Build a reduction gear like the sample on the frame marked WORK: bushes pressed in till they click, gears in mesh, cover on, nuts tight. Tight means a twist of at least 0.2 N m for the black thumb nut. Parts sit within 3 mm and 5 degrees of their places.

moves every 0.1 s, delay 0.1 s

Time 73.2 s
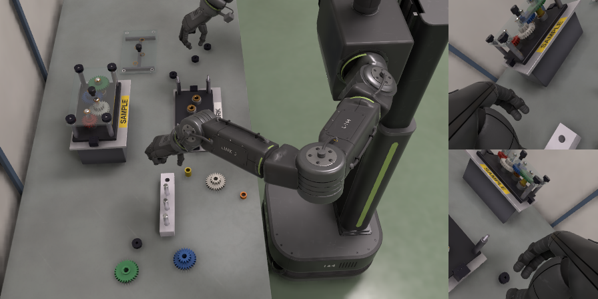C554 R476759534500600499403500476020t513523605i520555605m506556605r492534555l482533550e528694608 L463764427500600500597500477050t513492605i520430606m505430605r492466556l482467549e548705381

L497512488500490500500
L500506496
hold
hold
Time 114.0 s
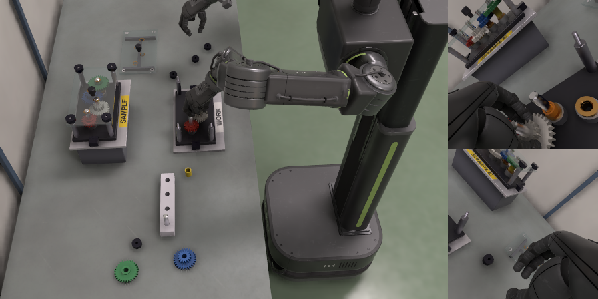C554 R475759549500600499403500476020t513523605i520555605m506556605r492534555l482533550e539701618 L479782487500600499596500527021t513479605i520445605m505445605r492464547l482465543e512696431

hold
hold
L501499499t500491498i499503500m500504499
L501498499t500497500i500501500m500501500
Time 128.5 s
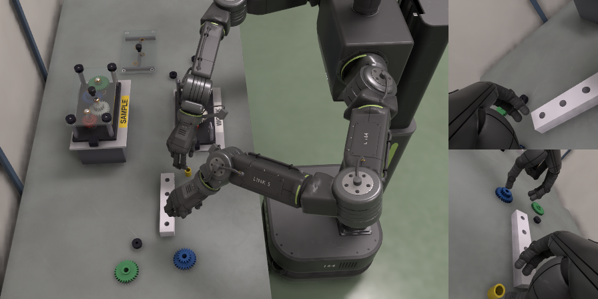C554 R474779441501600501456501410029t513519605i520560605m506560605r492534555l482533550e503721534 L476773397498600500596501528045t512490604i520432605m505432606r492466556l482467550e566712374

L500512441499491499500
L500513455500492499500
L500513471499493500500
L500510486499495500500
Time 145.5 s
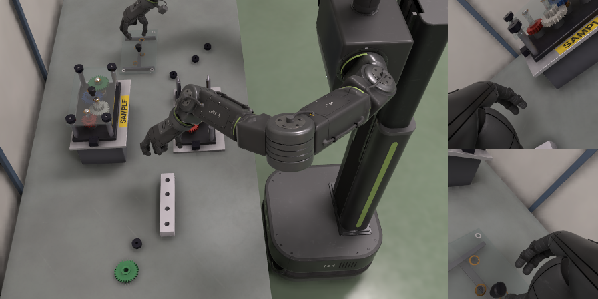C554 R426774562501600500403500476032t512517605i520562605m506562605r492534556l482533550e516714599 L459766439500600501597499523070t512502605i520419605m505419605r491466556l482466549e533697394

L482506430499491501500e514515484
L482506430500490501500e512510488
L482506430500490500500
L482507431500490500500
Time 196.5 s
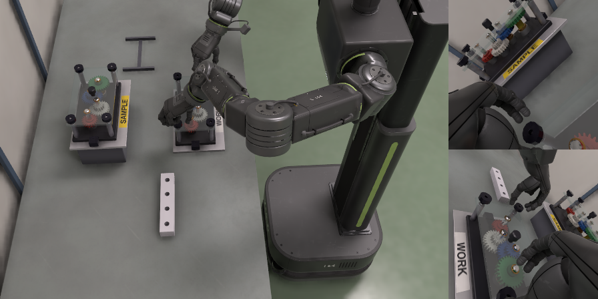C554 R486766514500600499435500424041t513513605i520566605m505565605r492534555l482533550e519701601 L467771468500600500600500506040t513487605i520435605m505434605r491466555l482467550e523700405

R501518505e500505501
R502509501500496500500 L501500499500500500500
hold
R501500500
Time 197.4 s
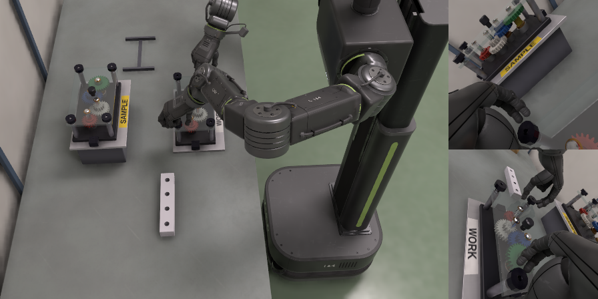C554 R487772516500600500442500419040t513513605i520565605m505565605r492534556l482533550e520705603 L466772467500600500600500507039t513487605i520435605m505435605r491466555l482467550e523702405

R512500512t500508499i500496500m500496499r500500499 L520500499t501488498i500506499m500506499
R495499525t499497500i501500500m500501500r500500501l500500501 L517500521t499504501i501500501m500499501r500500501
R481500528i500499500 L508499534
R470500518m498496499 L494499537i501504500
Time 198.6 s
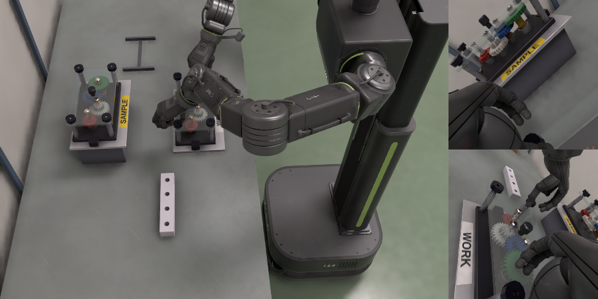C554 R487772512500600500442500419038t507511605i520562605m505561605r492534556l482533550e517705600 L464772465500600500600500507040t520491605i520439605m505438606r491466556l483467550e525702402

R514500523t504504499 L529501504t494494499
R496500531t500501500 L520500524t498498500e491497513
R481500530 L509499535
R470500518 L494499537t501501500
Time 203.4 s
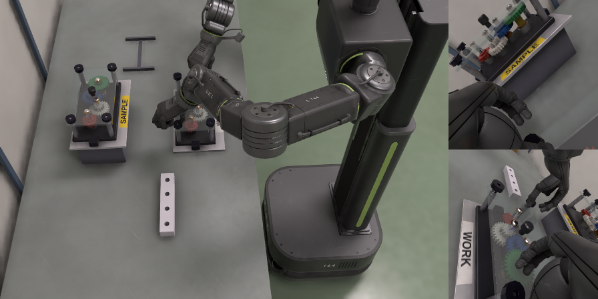C554 R485773512501600500442500419040t503509604i520561605m505561605r492534556l482533550e517703599 L462773466500600500600500507040t524491605i520439606m506439605r491466556l483467550e523703405

R513500523t504505500 L529500504t494494499
R495500531t500501500e520497521 L520500524t498498500
R481500530 L509499536
R471500518 L494499537t501501500
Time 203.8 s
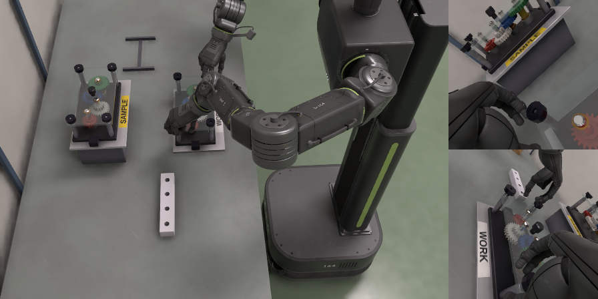C554 R491773516500600500442500418033t514518604i520561605m506565606r492534556l482533550e522705605 L471773463499600500600501507032t512482604i519436606m506439605r491466556l483467550e526703401

R470501507m499491499 L485500530i502511499
R488500494 L487500510i500510499e493500511
R508499484m500499500 L493499486i500502500m500505499
R515498483 L499499478m500501499
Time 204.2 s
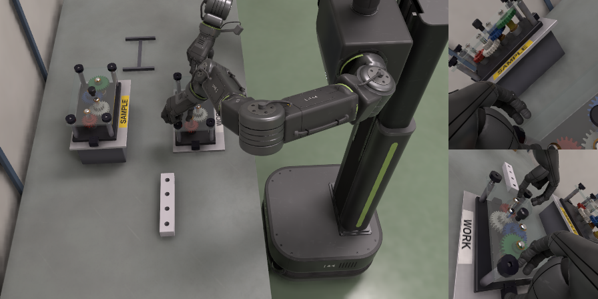C554 R482773520501600499442500419032t513517604i520562605m505561605r492534556l482533550e521703604 L467773473500600500600500507032t512483604i520439605m506438606r491466556l483467550e520703409

R511499488 Li500498500
Lm500499500
Li500499500
L500499501
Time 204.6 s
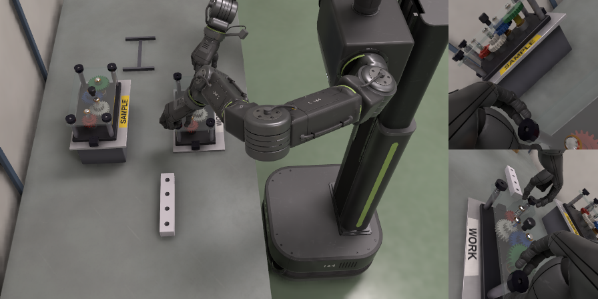C554 R486773515500600500442500419031t513517604i520561605m505561605r492534556l482533550e520703602 L467773467500600501600500507031t512483604i520439605m505439605r491466556l483467550e523703405

hold
hold
hold
R502499498 L501499498
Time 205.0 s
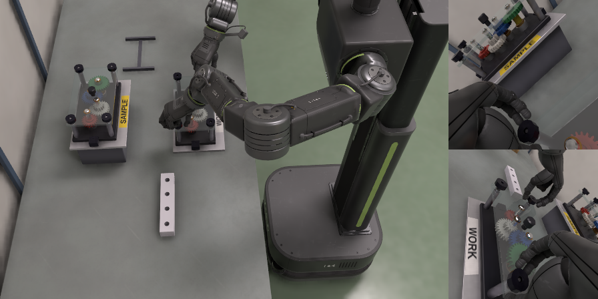C554 R486773516500600500442500419031t513517604i520561605m505561605r492534556l482533550e520703602 L467773467500600500600500507032t512483604i520438605m505438605r491466556l483467550e523703405

hold
R502499498
hold
hold
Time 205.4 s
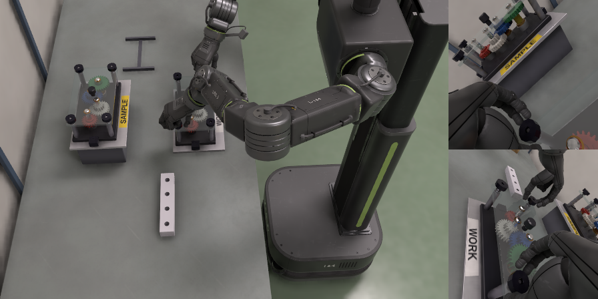C554 R486773515500600500442500419031t513517604i520561605m505561605r492534556l482533550e519703602 L467773467500600500600500507032t512483604i520438605m505438605r491466556l483467550e523703404

hold
R511499493 L502499487
R521499489 L504499478
R521499499 L513499484
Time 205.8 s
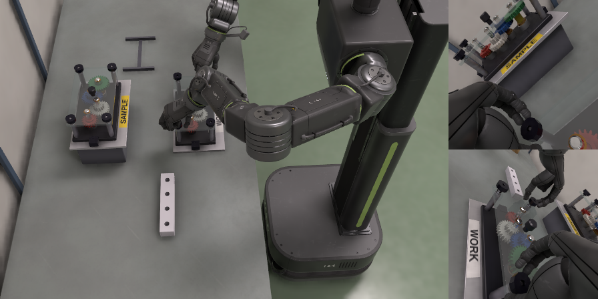C554 R487773514501600500442500419031t513517604i520561605m505561605r492534556l482533550e519703602 L467773465500600500600500507032t512483604i520438605m505438605r491466556l483467550e523703404

R512499515e513499514 L520499501
R496500526 L517499521
R481500527 L508499534e483497525
R470501518 L494500536i501506500
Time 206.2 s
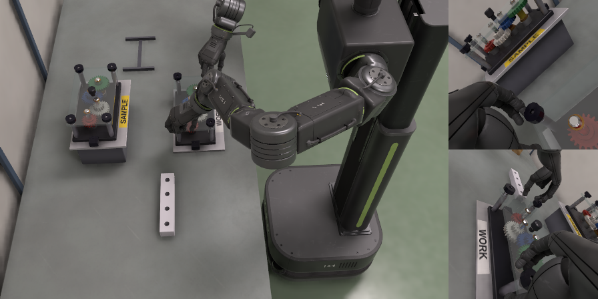C554 R490773517500600500442500418035t513517604i520561605m507569606r492534556l482533550e522704605 L471773464499600500600501508036t512483604i518430606m505438605r491466556l483467550e526703401

R467500507m498490498 L483500532i501513499
R476500491 L476500517i500511499m501507499
R489499476m500499500 L474499496i500502499m501505499
R506499467 L481499475i500499500
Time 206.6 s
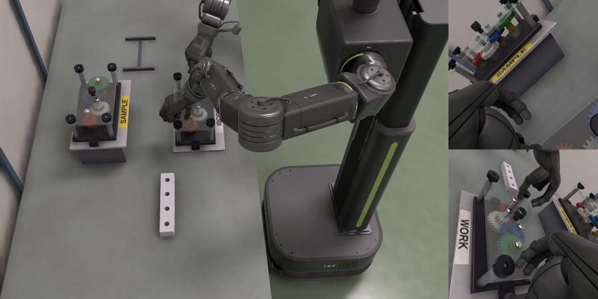C554 R481773519501600499442500419031t513517604i520562605m505561605r492534556l482533550e521703604 L465773474500600500600500507031t512483604i520441605m505438605r491466556l483467550e520703409

R521499469 L493500464m500500501e513500479
R531500483m500501500 L509500465i500498501m500499501
R536499496e505500507 L521500471t492497500m500499500
R527499510t511509501 L528500484t489491499
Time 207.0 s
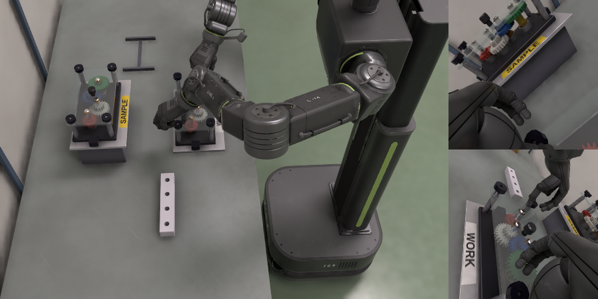C554 R487773512500600500442500419037t508511604i520561605m505561605r492534556l482533550e517703598 L464773465500600500600500507040t521491605i520438605m505438606r491466556l483467550e523703405

R514500523t503504500 L528500503t494494500
R495500531t500501500 L520499524t498498500
R481500530 L509499536e483497525
R470500518 L494500537t501501500
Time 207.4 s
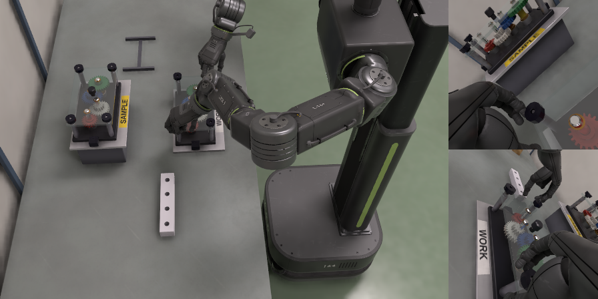C554 R490773517500600500442500418035t513518604i520561605m507569606r492534556l482533550e522703604 L471773464499600500600501508035t512482605i518431606m506438605r491466556l483467550e526703401

R468501506m499490499 L483500531i501512499
R477500490 L477500515i501510499m501507499
R489499475m500499500 L475499495i500502500
R506499468 L481499475
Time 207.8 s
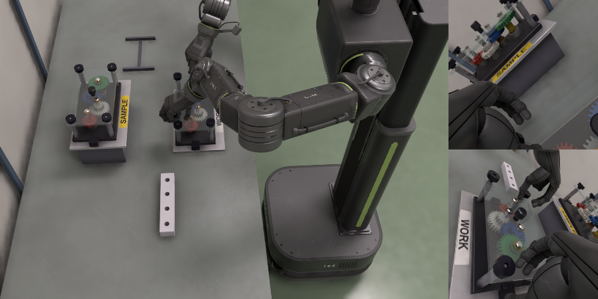C554 R481773518501600499442500419031t513517604i520561605m505560605r492534556l482533550e519702601 L464773473500600500600500507031t513483605i520440605m505438605r491466556l483467550e520703409

R520499470e487499483 L492500464i500498500
R531499483 L508499465
R536499496t509505501 L521500471e518498475
R528499510t512509501 L528500485t489490499
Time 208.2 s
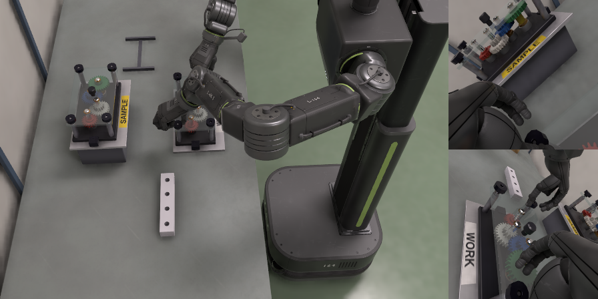C554 R487773512500600500442500419038t507511604i520561605m505561605r492534556l482533550e517702598 L463773465500600500600500507040t521491605i520439605m505439605r491466556l483467550e523704404

R514500523t504504500 L529501504t494493499
R495500532t500501500 L520500524t498498500
R481501530 L509499536
R470500518 L494499537t501501500
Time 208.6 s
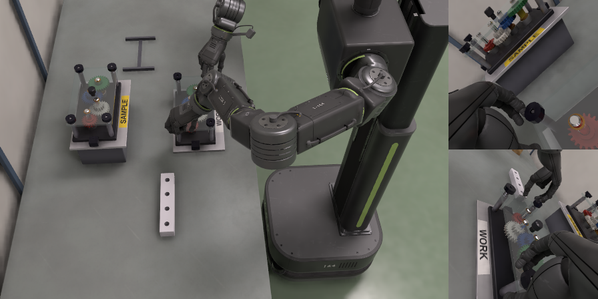C554 R490773517500600499442500418035t514518605i520561605m507569606r492534556l482533550e522703604 L471773464499600500600501508034t512482604i518431606m505439605r491466556l483467550e526703401

R468501506t499499500m498490498e491494488 L483500531i501512499e481500528
R477500490 L477499516i500510499e489499518
R489499476i499497500 L475499495i500502500
R506499468i500499500m500501500 L481499475
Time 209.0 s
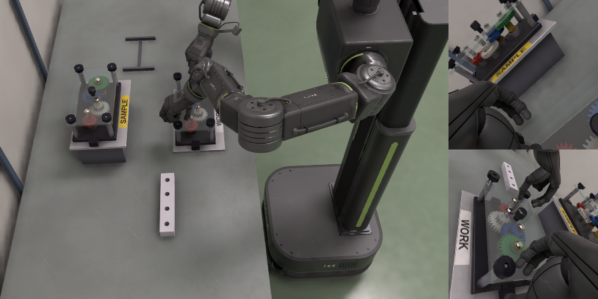C554 R481773519501600499442500419031t513517605i520561605m505560605r492534556l482533550e521702603 L465773474500600500600500507031t513483604i520440605m505438605r491466556l483467550e520703409

R520499470 L493500464i500498500
R531499483i500501500 L509500465
R535499496t509505500 L521500471t492497500i500499500
R528499510t512509500i500501500 L528500483t485495500
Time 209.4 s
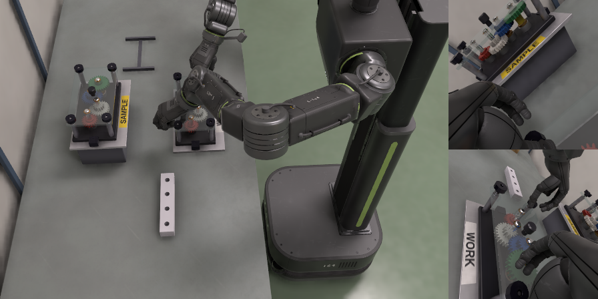C554 R487773512500600499442500419037t507511605i520561605m505561605r492534556l482533550e517702598 L463773466500600500600500507037t526489604i520439605m505439605r491466556l483467550e522704405

R514500522t504504500e520500523 L529500502t488493499e503497497
R495500531t500501500 L520500523t496498500
R481500530 L509499536t499500500
R470500519 L494499537t502501500
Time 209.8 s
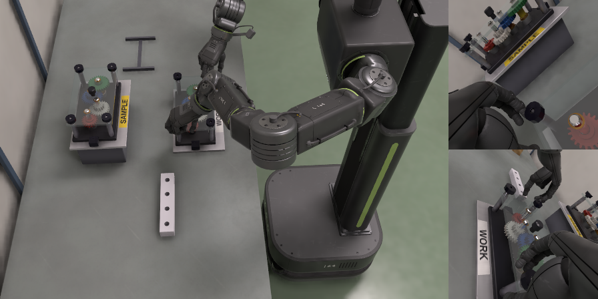C554 R490773517500600500442500418035t514518604i520562605m507569606r492534556l482533550e522703604 L471773464499600500600501508033t510482604i517433605m505439605r491466556l483467550e526703401

R468501506m499491499 L483499534t502501500i504509499
R476500491i499494500 L476499520i501512499m502501500
R489499477m500499500 L474499498i500504500m501505499
R506499468i500499500 L481499475i500500501m500501500e506500490
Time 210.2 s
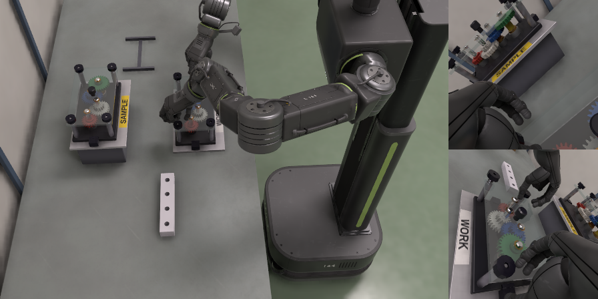C554 R481773519501600499442500419031t513517604i520561605m505561605r492534556l482533550e521701603 L465773474500600500600500507031t513483604i520440605m505438605r491466556l483467550e520704409

R521499469i500501500 L493500463
R531499482m500501500e496501495 L509499464
R535499496t508505500e504502505 L521499471t492498500
R527499510t511509500i500501500 L528499484t486494500
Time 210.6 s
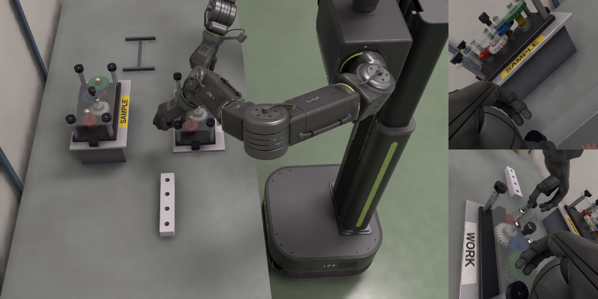C554 R488773512500600499442500419035t510514604i520561605m505562605r492534556l482533550e517702598 L464773464500600500600500507037t519488605i520439606m505439605r491466556l483467550e524703402

R514500523t504504500 L529500503t491493499
R496500531t500501500 L520500524t497498500
R481500530 L509500536
R470501519e502505503 L494500537t501501500
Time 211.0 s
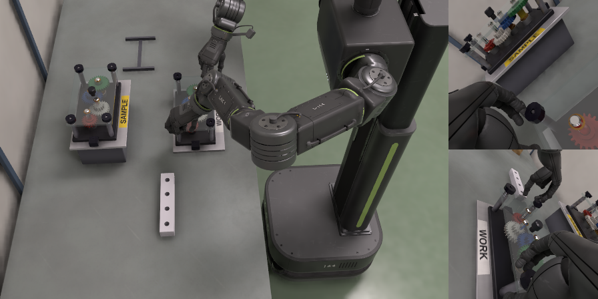C554 R490773517500600500442500418035t514518604i520562605m507569606r492534556l482533550e522702604 L471773464499600500600501508034t511482604i518432606m505439605r491466556l483467550e526703401

R468501506m498490499 L483500532i502511499e481500530
R476500490i498494499 L476499519t502500500i500512498
R489499477i499496500m500498500 L474499497i500503499m502505499
R506499468m500501500 L481499475i500499500m501501500
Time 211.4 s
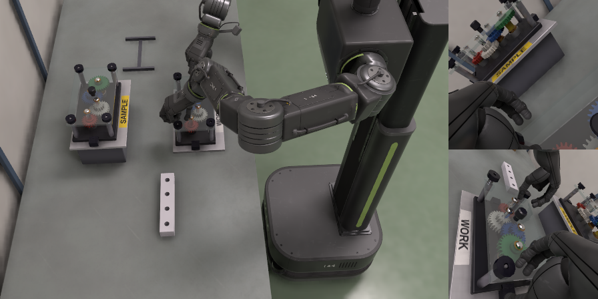C554 R481773519501600499442500419031t513517604i520562605m505560605r492534556l482533550e521703604 L465773474500600500600500507031t512483604i520440605m505438605r491466556l483467550e519703409

R521499469i500499500 L493500463
R531499482i500501500 L509499465
R536499496t509504501 L521499471t492497500e518498475
R529499510t514508501 L529499484t483493500
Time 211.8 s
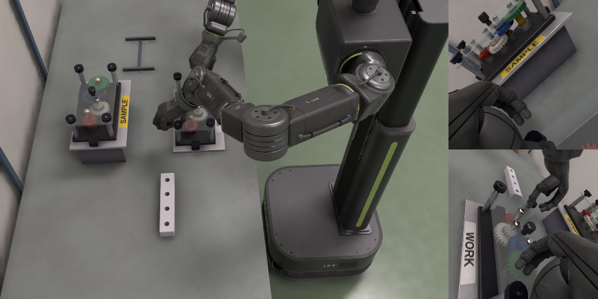C554 R488773512500600499442500419035t509514604i520561605m505561605r492534556l482533550e517704599 L464773464500600500600500507037t519488605i520439605m506438605r491466556l483467550e524704402

R514500523 L529500502t490493499
R495500531t501501500 L520500523t497498500
R481501530t498499500 L508500536t501500500
R470500519t498499500e501495499 L494500537
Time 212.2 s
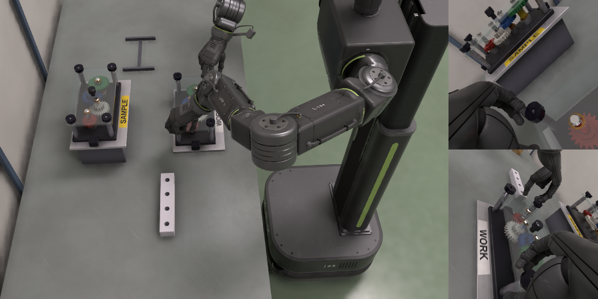C554 R490773517500600500442500418035t514518605i520561605m506569606r492534556l482533550e522705605 L471773464499600500600501508034t511482604i518432606m506438605r491466556l483467550e526704401

R470500507i500499500m499490499e491493488 L485499532i502511499
R487500495i498494499 L487499514t502495499i500501499m502504499
R507499486i499496500m500499500 L493499489t502481495i499501499m500514496r500500498l500500498e505498493
R515499483 L499499478t500501500i500501500m500501500r500500499l499500500e509498487
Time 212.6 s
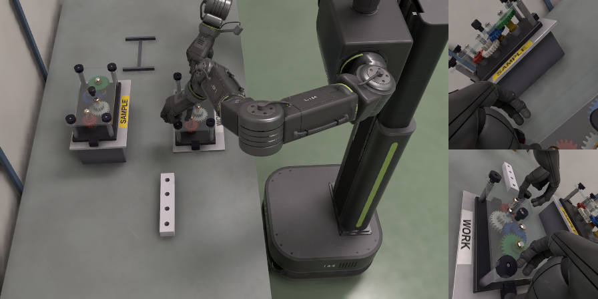C554 R483773520501600499442500419031t513517604i520562605m505560605r492534556l482533550e522703604 L467773473500600500600500507030t512481604i520436605m505439605r491466556l483467550e520704408

Ri501500500m500502500 Lm500497501
Ri501501500 Lt498511502m500495501r500500501l500500501
hold
Ri500501500
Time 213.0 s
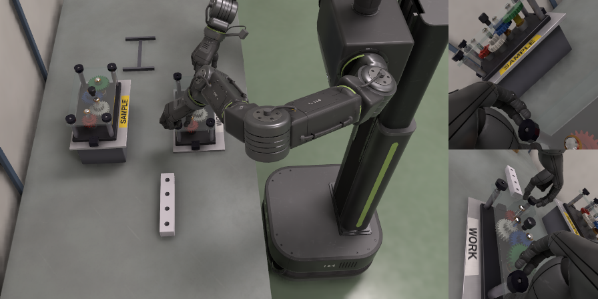C554 R486773515500600500442500419032t513517605i520561605m505562605r492534556l482533550e520703602 L467773467500600500600500507032t513483604i520438605m505438605r491466555l482467550e523703405

hold
Lt500499500
R502499499500501500500t500503500i500497500m500498500 L501500499500501500500t500497500i500502500m500503500
R502499499500504500500t500505500i500495500m500496500 L501499499500508500500t500495500i500504500m500505500
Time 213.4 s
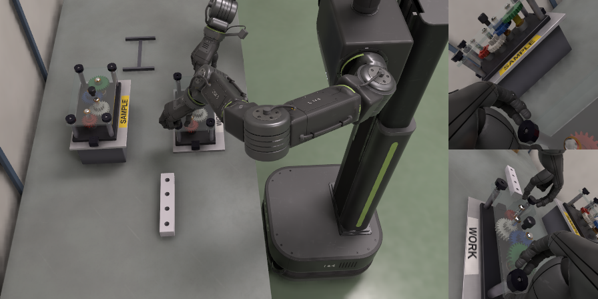C554 R486773516500600500442500419031t513517605i520561605m505562605r492534556l482533550e520703602 L467773467500600500600500507031t513483604i520439605m505438605r491466555l482467550e523703405

R503499499500507500500m500496500 L501499499500514500500t500495500
R503499499500507500500t500505500i500495500m500496500 L501499499500515500500t500496500i500504500m500505500
Rt500504500i500495500m500496500 L501499499500512500500t500496500i500504500m500505500
Rt500502500i500495500m500496500 L501499499500508500500t500499500m500505500
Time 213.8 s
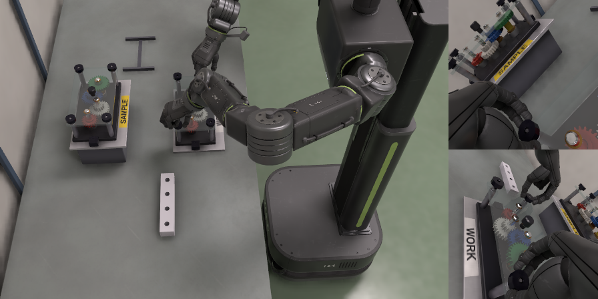C554 R486773515501600500437500423022t513522605i520556605m505557605r492534556l482533550e520704602 L467773467500600500600500493023t513479604i520443605m505444605r491466555l482467550e524704403

Rt500501500i500499500m500499500 Lt500501500i500499500m500505500
Rt501516495i499493497m500493497r500500498l500500499 Lt501486496i499506498m500506497r500500499l500500499
R501500500500501500500t503530487i497486495m500487494l500500498 L502500500500501500500t503471489i498513496m499512494r500500497l501500498
R501500499500506500500t505539479i497481492m499482491r500500497l501500498 L502500500500506500500t503468486i498515495m499513493
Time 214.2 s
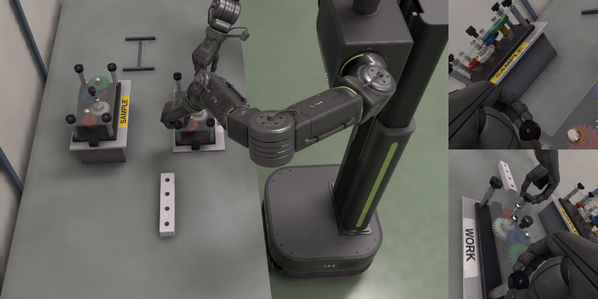C554 R486773515501600500436500423019t512523604i520554605m505556605r492534555l482533550e519704602 L466773467500600500599500488019t513477604i520444605m505446605r491466555l482467550e525704401

R501499499500512500500t505537480l501500498 L501499499500512501500t502473489i498512496m500512494l501500498
R501499498500519500500t505537480i497481492m499482491r500500498l501500498 L500499499500518500500t503473489i498514496m500513494r500500498l501500498
R501499498500523500500i496481492r500500498 L500499499501522500500t502472488r500500498e506498493
R501499498500524501500t507536480r500500498l500500498 L500499499501523500500i499515495m500514494r500500498l500500498
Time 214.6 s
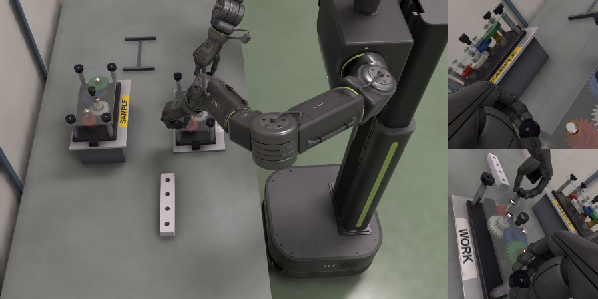C554 R487773515501600500426500433016t510525604i521552605m503555604r492534553l483533547e519705602 L467773467500600500597500475017t515476604i519444605m504447605r492466552l483467547e526704400

R500499499500522501500 L500499499501521501500t500471487i499516495r500500498l500500498
R500499499500518501500t510537480r500500498l500500498 L500499499500518500500t499469485i498517494m501514493r500500498
R500499499500515500500 L501499500500515500500t498465482i497519493m500515492r500500498l500499498
R500499499500512500500 L501499501500513500500t498464481i497520492m499516492r500499498
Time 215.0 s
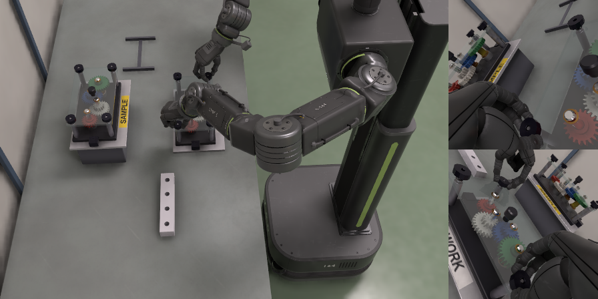C554 R487773515500600499412500452016t508525604i522551604m503555604r492534550l482533545e516707599 L466773467500600500588500453016t518475604i520444605m506448604r492466550l482467545e528703398

R500499499500511500500t512537479m501482491r500501498l500501498e494498492 L501499501500511501500i497520492
R501499500500509500500 L501499501500509500500t497464480l500499499
R500499500500508500500 L501499501500507500500r500499499
R500499499501507500500 L501499501500507500500e499497502
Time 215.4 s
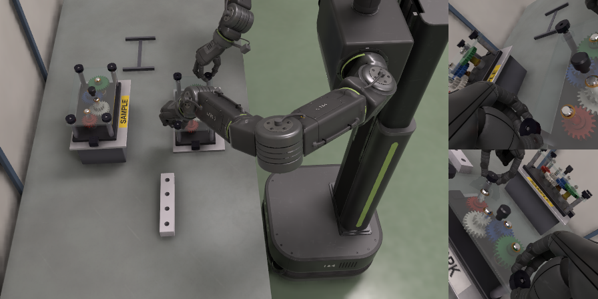C554 R487773515500600499407500463016t508525604i522551605m504555604r492534548l482534543e515707597 L466773467500600500582500443016t518475604i519444605m504449604r492466548l482466543e528703397

R501499499501506500500t513537479m500481491r499501499l500501499 L501499501500507500500t495464481m500515492l500499499
R501499499500506500500 L501499501500507500500
R501499499500506501500 L501499501500506500500
R501499499 Lt494464481r500499499
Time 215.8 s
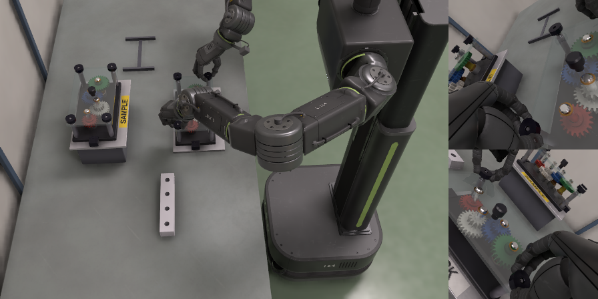C554 R486773515500600500404500471016t509525604i522551604m506556605r491535547l482535543e514707595 L466773467500600500577500436015t518475604i519444605m503449604r492465547l482465543e528702398

Rt514538479i495482492r500501499
R501499499500501500500
Lt492464481
Rt514538478i492482492
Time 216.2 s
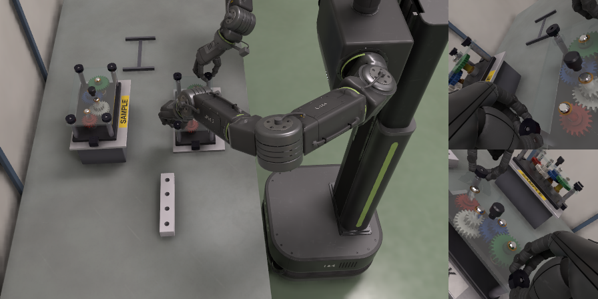C554 R486773515500600500404500473015t510525604i525549604m506555605r491536547l482535542e513707595 L466773467500600500576500435015t518475604i519444605m503449604r492464547l482465542e528702398

hold
Rt508521492i494490496m499490496 L500499500500501500500t496481493i500511497m501508497
R501499498500501500500t499500500i501498499m500499500 L500499500500502500500t501500500i500500501m500501500
R501499498500502500500t499499500i503499499m500501500 L501499500500503500500t501501500i500499500m500499500
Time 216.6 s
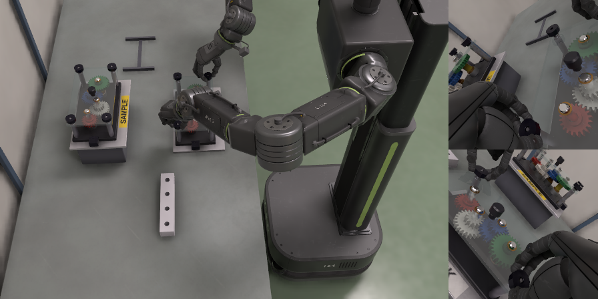C554 R486773515500600500404500473017t510524604i523551605m506556605r491536547l482535542e513707595 L466773467500600500576500435016t518476604i520444605m503449605r492464547l482465542e528702398

R501499499500503500500t500499500i503500499m500502500 L501500500500503500500t500501500i499498500m500498500
R502499499500492500500t501499500i502502500m500502500 L502500500500494500500t499501499i499498499m500497499
R502500500500472500500t502498500i501504500m500503500e512496515 L502500500500479500500t499502500i500497500m500497500
R501500500500453500500t503493500i500509501m500508500r500499503l500499503 L502500500500464500500t496507500i500494500m500492500r500501503l500501503
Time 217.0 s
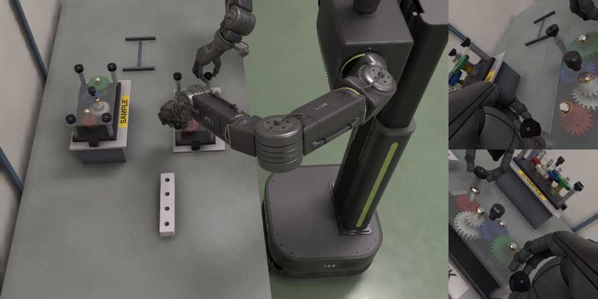C554 R486773515500600500405500470021t509521604i526551604m506558605r491536547l482535542e513707594 L466773467501600500577500436021t519478604i519442605m503447604r492464547l482465542e528703398

R501500502500442499500t503494500i498509501m499508500 L501499501500455501500t496505500i501494500m502492501l500501502
R500498501499449500500t502497500i496507501m499506500r500498506l501498505 L500499501500452501500t495504500i501494500r500502506l501502505
R499498500498468501500i496505501r500499503l500499502 L499499500500451501500t497501500i501498500r500500504l500501502e483502522
Ri495503500l501498503 L499499500500459501500t498500500i500502500r500500502l501502503
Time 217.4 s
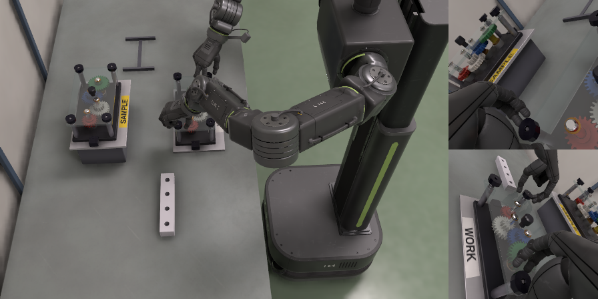C554 R487773515501600501437502422035t512516604i523561605m505566605r491534551l482533546e518704601 L467773467501600500598499480034t514483604i520435605m504439605r492466551l482466546e526703400

R500499500i497501500m500498500r500500502 L500498500499474502500i500503500r500500502l500501502
Rm500496500l501499502 L502498500499488501500i500503500
Ri500499500
Rr500500502 Lr500500502l500500501
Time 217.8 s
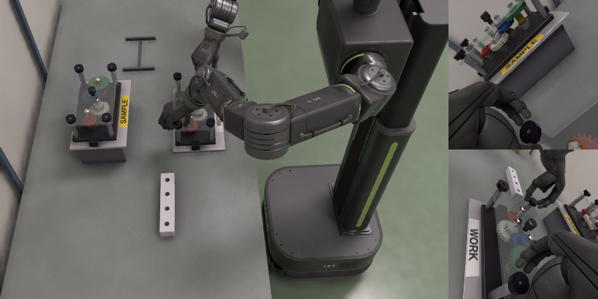C554 R486773515500600500443500418034t512516604i520562605m505563605r492534554l482532549e519703602 L466773467500600500600500510032t513483604i520438605m505438605r492466554l482468548e522702405

Rl500501501
Ll500500501
Rr500500501
L501500501
R501499501
hold
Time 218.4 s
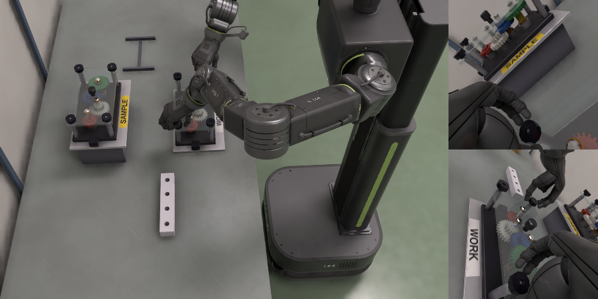C554 R486773515500600500442500418033t512516604i520562605m505562605r492534555l482533550e519703602 L466773467500600500600500510032t513483604i520439605m505438605r492466555l482468549e522702405

hold
R501500500
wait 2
R502500500500492500500t500505500i500495500m500496500 L502499500500495500500t499496500i500505500m501505500
R502500500500485500500 L502499500500491500500
